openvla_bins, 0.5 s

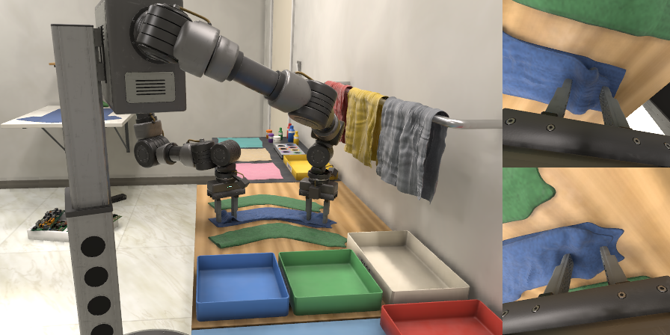R 208 159 1332, 0 96 27, 89 13 -44, 43. L -79 155 1337, -1 96 28, -87 13 -47, 43. Base. Camera 537, 1 -96 -28

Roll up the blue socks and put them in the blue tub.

132 130 126 128 128 129 110 123 129 125 128 128 128 116 128 128 128
